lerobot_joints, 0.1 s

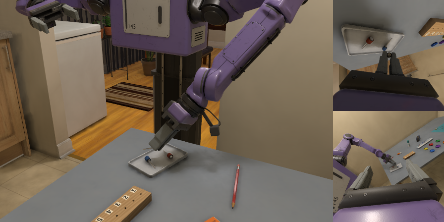R joints 139 93 41 136 -12 -40 136, 396 -125 1100, 23 96 -18, 92 -27 -29, 94. L joints 138 61 2 122 124 5 94, 454 258 820, 42 -49 -77, 89 7 45, 12. Torso joints 724. Camera 1050 650 1226, -78 -48 -40, -52 85 1
{"right_j1.pos": 139.0, "right_j2.pos": 93.2, "right_j3.pos": 41.1, "right_j4.pos": 136.3, "right_j5.pos": -12.1, "right_j6.pos": -40.1, "right_j7.pos": 135.5, "right_grip.pos": 100, "left_j1.pos": 138.4, "left_j2.pos": 61.3, "left_j3.pos": 2.4, "left_j4.pos": 122.2, "left_j5.pos": 124.3, "left_j6.pos": 4.7, "left_j7.pos": 93.7, "left_grip.pos": 12, "t1.pos": 724.0}

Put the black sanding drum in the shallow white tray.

{"right_j1.pos": 139.0, "right_j2.pos": 93.1, "right_j3.pos": 41.0, "right_j4.pos": 136.3, "right_j5.pos": -12.0, "right_j6.pos": -40.1, "right_j7.pos": 135.5, "right_grip.pos": 100, "left_j1.pos": 133.7, "left_j2.pos": 69.6, "left_j3.pos": 8.4, "left_j4.pos": 119.6, "left_j5.pos": 126.2, "left_j6.pos": 16.4, "left_j7.pos": 90.7, "left_grip.pos": 0, "t1.pos": 724.0}
